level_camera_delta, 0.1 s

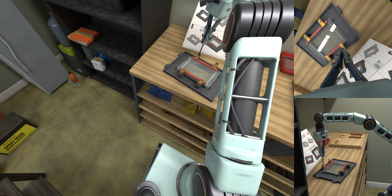R 301 366 581, 0 100 -1, -37 1 93, 4. Base. Head 30 58. Camera 1393, 0 85 53, 100 0 0

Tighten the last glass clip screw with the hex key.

R500506500500501500496 B500500500
